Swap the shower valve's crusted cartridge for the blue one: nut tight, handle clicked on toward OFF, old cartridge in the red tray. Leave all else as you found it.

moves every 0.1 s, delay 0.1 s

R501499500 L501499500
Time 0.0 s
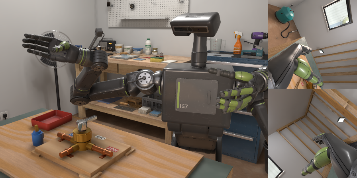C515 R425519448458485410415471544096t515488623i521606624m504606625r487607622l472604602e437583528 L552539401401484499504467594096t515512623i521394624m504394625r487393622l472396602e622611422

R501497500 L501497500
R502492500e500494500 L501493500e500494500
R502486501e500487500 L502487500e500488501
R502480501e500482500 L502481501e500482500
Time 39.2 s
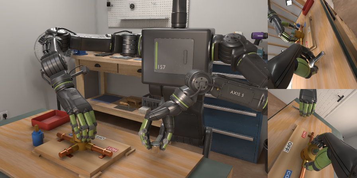C515 R459584425499600500564500423066t515506624i521588626m504588626r487588622l473589609e421515512 L515590415489594468595500469024t516472624i521432625m504433626r488437622l472435609e615562424

R502498500499529499500
R502499501500527499500e503487500
R502499500500528500500e501500497
R501499499500532500500e498513496
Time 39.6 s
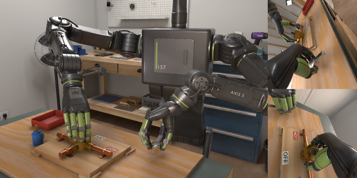C515 R460584425500600500530500405066t515506624i521588626m504588626r487588622l473589609e422509513 L515590415489594468595501469024t516472624i521432625m504433626r488437622l472435609e615562424

R500498498499534500500e498521493
R500498498499537500500e501519487
R500499499500544499500
R500499498500550499500
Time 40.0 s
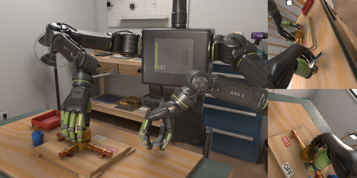C515 R460584424500600500471500404066t515506624i521588626m504588626r487588622l473589609e423516506 L515590415489594468595500469024t516472624i521432625m504433626r488437622l472435609e615562424

R500499498500552500500e522499458
R500499499500552500500
R500499500500552500500e530495459
R499500501501553500500
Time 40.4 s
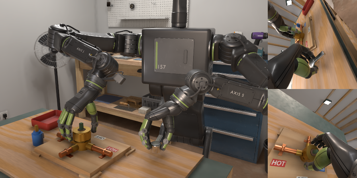C515 R459583423501600499417500445066t515506624i521588626m504588626r487588622l473589609e430517493 L515590415489594468595501469024t516472624i521432625m504433626r488437622l472435609e615562424

R499498501501553500500e530503466
R500499502501552499500e532495469
R499500502501552500500e534484474
R498499501500548500500e530488479
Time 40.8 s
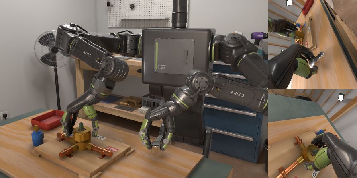C515 R459584423500600500402501522066t515506624i521588626m504588626r487588622l473589609e443515479 L515590415489594468595501469024t516472624i521432625m504433626r488437622l472435609e615562424

R499497501500537500500e521495486
R500498502500524500500e513498492
R499499502500512500500
hold
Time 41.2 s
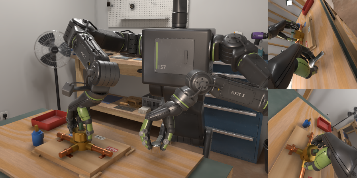C515 R459583423500600500430500572066t515506624i521588626m504588626r487588622l473589609e452511472 L515590415489594468595501469024t516472624i521432625m504433626r488437622l472435609e615562424

hold
hold
Rt500505500i500496500m500495500r500495500l500497500
Rl500497500
Ri500496500m500495500r500495500l500498499
